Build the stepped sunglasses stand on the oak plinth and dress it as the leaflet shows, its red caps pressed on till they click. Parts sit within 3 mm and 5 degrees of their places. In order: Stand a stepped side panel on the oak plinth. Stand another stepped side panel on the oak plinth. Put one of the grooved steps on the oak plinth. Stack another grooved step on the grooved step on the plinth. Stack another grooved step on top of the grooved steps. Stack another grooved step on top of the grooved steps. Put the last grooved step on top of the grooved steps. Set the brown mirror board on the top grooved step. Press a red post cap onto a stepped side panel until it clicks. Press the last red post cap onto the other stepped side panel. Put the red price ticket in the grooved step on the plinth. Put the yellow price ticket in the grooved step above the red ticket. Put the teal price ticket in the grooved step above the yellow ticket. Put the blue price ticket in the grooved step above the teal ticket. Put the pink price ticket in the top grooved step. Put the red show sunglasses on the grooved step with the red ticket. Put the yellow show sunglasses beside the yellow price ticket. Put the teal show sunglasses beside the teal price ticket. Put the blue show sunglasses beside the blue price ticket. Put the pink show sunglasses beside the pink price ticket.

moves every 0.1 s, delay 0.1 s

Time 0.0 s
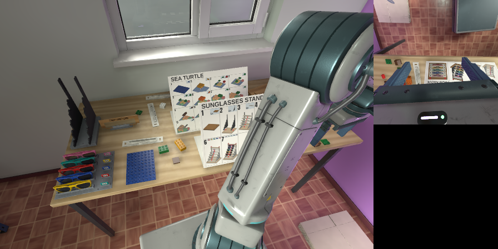C546 R616615346500600500406500466110e544526306 E481547

hold
R500498500
R500493500e500493500
R500487500e500486500
R500481500e500481500
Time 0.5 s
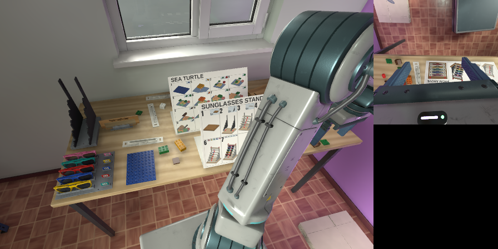C546 R616615346500600500406500466110e543526306 E481547

R500476500e499479499
R500474500e499478499
R500477500e500479499
R500480500e500480500
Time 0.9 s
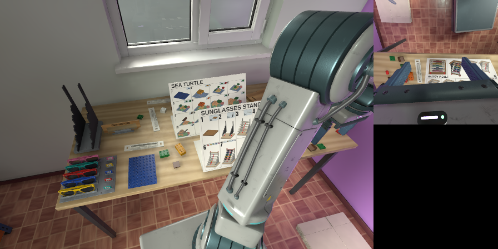C546 R616614346500600500406500466110e543525306 E481547

R500480500e500480500
R500479500e500479500
R500479500e500479500
R500480500e500479500
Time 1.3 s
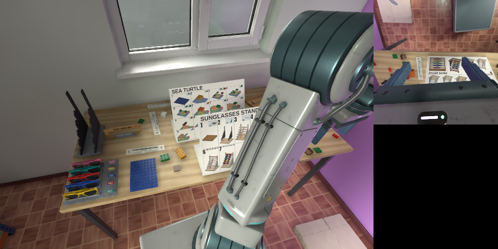C546 R616614346500600500406500466110e543525306 E481547

R500480500e500479500
R500479500e500479500
R500479500e500479500
R500480500e500479500
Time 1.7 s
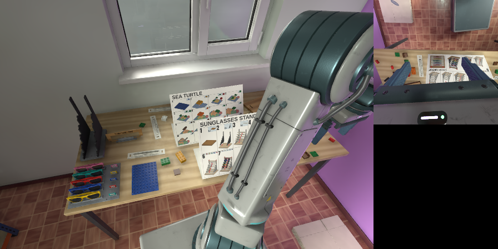C546 R616614346500600500406500466110e543525306 E481547

R500482500e500479501
R500486500e501481502
R500493500e500488502
hold
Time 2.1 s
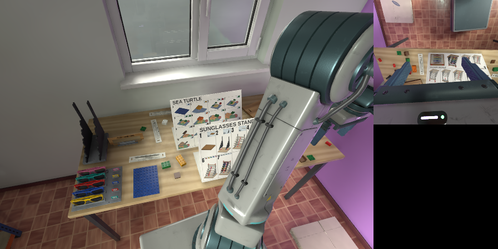C546 R616616346500600500406500466110e544526307 E481547

hold
hold
hold
R500499500
E491502
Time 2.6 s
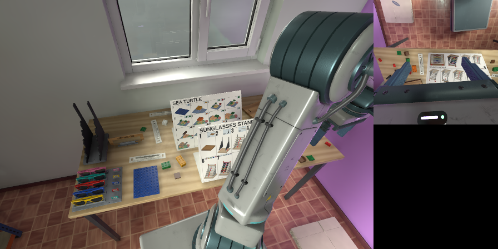C546 R616616346500600500406500466110e544526307 E481547

E469507
E437514
E404521
E377527
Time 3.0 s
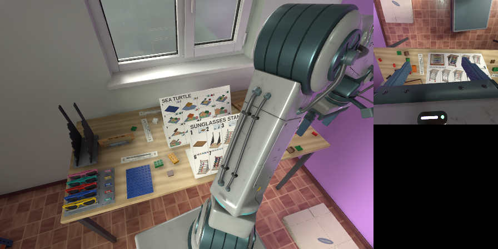C548 R596615363500600500412500452110e531525313 E472549

E361530
E358531
E367529
E389524
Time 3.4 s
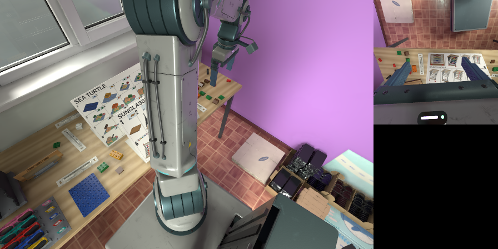C556 R497612396500600500460500409110e476523317 E435557

E420517
hold
hold
hold
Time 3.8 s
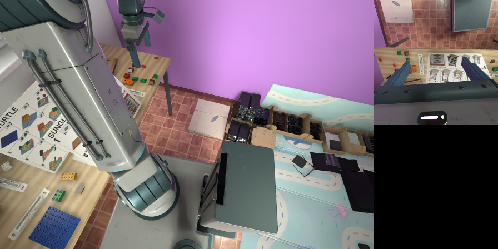C560 R454612390500600500486500401110e454522308 E419560

hold
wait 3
E503500
E515500
E534500
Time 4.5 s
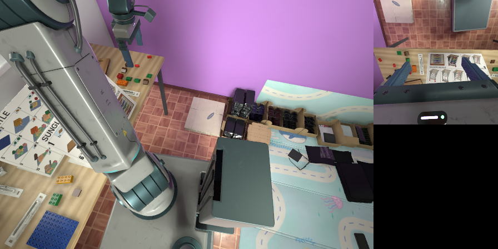C560 R454611390500600500486500401110e454522308 E419560

E558500
E583500
E607500
E628500
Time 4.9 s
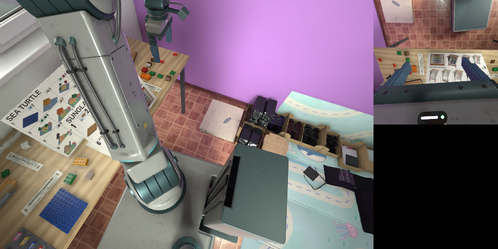C560 R495611397500600500461500408110e475522317 E434560

E646500
E661500
E672500
E680500
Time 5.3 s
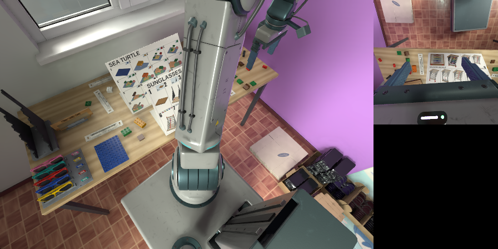C560 R592611369500600500414500449110e528522317 E470560

E682500
E680500
E674500
E664500
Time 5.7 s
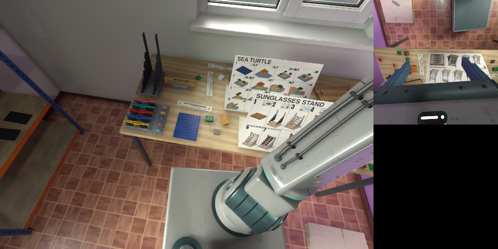C560 R661611266500600500403500525110e578522274 E515560

E650500
E632500
E611500
E587500
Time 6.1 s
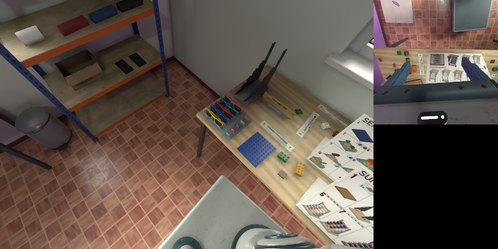C560 R643611156500600500442500581110e585522215 E555560

E562500
E536500
hold
hold
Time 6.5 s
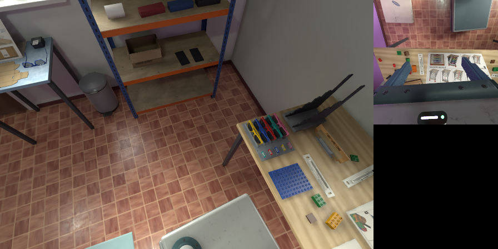C560 R624611128500600500460500592110e579522198 E567560

hold
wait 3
E498500
E485499
E460497
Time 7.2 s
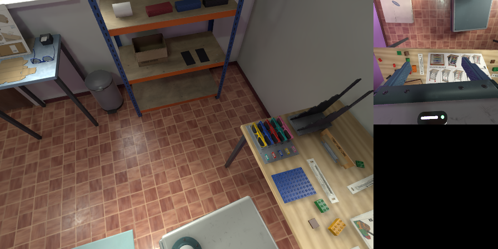C560 R624611129500600500459500591110e579522198 E567560

E428495
E396492
E370490
E354489
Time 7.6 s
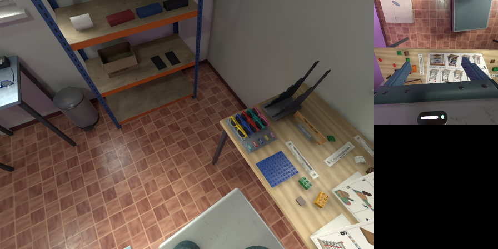C558 R655612182500600500428500570110e587522229 E545558

E348488
E352489
E367490
E392492
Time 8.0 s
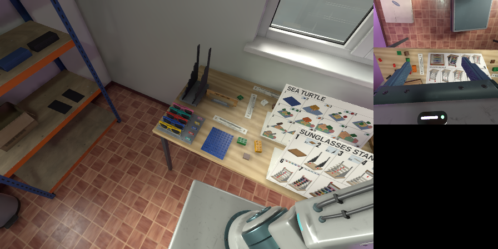C555 R656613283500600500401500513110e573523281 E508556

E424494
hold
hold
hold
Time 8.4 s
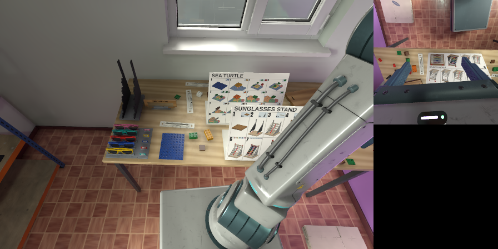C554 R638613320500600500401500488110e559523297 E494554

hold
hold
hold
hold
B502500502
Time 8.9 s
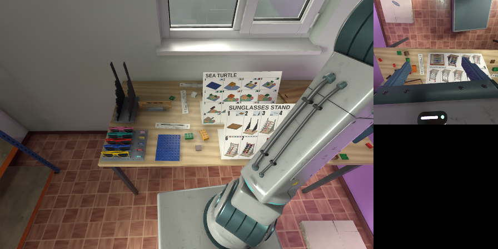C554 R637613321500600500401500487110e558523298 E493554

B511500510
B525501524
B539501539
R498500504 B550502549
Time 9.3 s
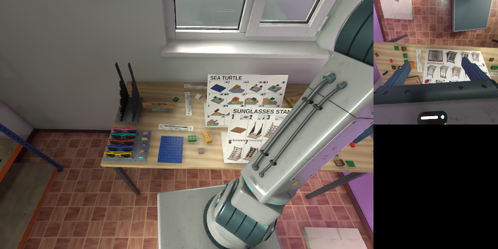C554 R637613321500600500401500487110e559523295 E493554

B557503554
R499500501 B560503558
B558503555
B553503550
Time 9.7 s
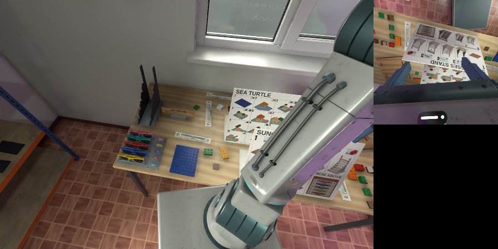C554 R637613321500600500401500487110e558523297 E493554

B544502541
B532501528
B517501514
R501499496
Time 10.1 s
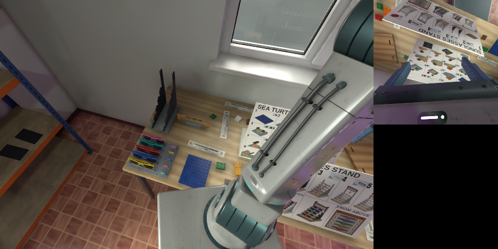C554 R637613321500600499401500487110e558523297 E493554

hold
hold
hold
hold
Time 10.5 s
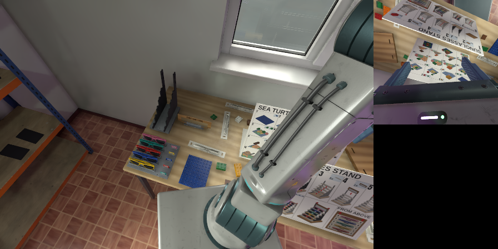C554 R637613321500600500401500487110e558523298 E493554

hold
R486504508500501500500 B500500500
R471509518500502500500
R460512524500503500500
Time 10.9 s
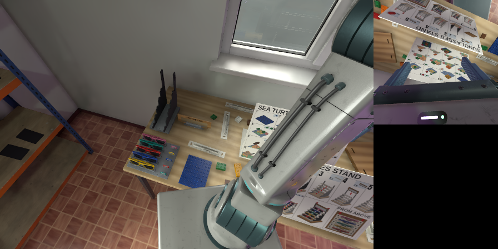C554 R631615325500600500401500488110e555522297 E493554

R456513526500503500500
R455514527500503500500
R455514527500503500491
R455514527500503500500
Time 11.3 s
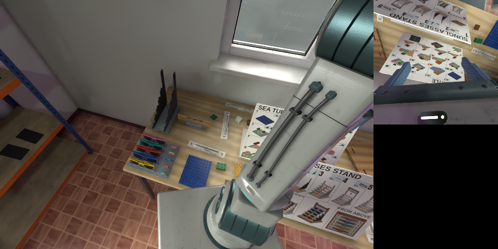C554 R612621336501600500400501493110e548520294 E493554

R455514528500503501483
R455514527500503501500
R455514527500503500475
R455514528500503500500
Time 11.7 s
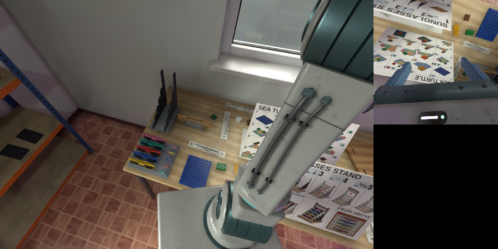C554 R592627348501600499400501497085e543519294 E493554

R456514528501504501492
R456515528501504501500
R456515527500503500492
R456514528500503500500
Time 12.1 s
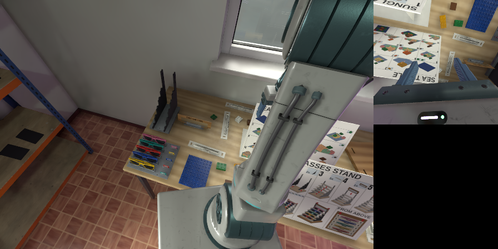C554 R573633360500600500400500503069e539520299 E493554

R456514529500503500492
R456514529501503501500
R455515528500503501491
R456514527500503500500
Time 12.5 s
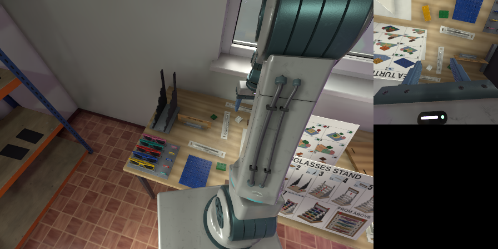C554 R554640372500600500400500508052e533524308 E493554

R456514528501503500492
R456514528501503500500
R456515528500503500493
R455515528500503500500e476516523
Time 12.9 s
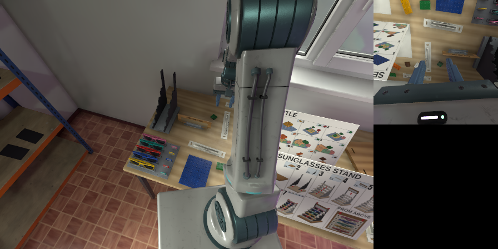C554 R535646384501600500401501512037e525529318 E493554

R455514528501503501500e475517522
R456514527501503501500
R456514528500503500500
R456515528500503500500
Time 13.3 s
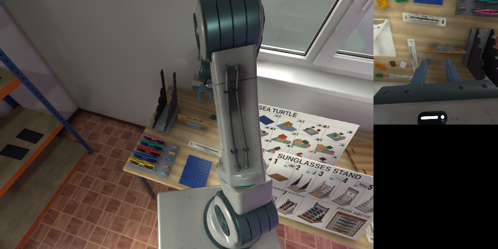C554 R515652395500600500401500517037e514537328 E493554

R455514528501503500500
R456514527501503500500
R455514527500503500500
R455514528500503501500
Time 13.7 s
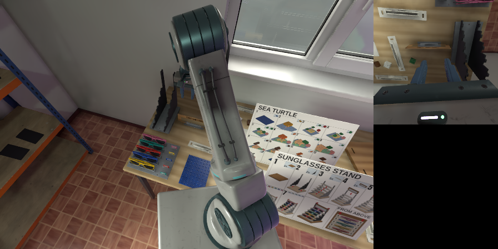C554 R496659407501600499402501522037e503549336 E493554

R455514528501503501500
R456514527501503500500
R455514527501503500500
R455514528501503500500
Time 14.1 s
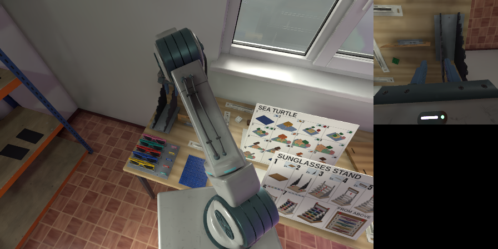C554 R476665419501600500404501526037e494564344 E493554

R458515526500503500500
R469516519500503501500
R481517512
R492510505
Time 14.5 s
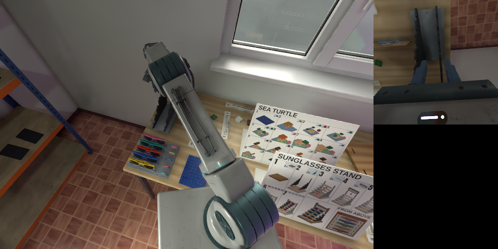C554 R462672427500600500405500530037e489581350 E493554

hold
hold
R500499500
R500502500500500500494
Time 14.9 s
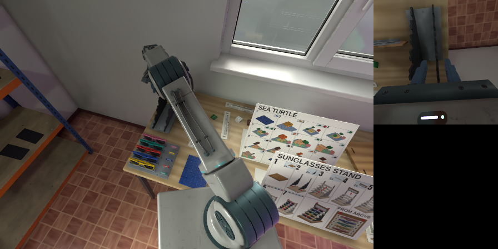C554 R461672428500600500405500530037e489582350 E493554

R499515498
R498528496500499500494
R498533496
R499532498500500500495
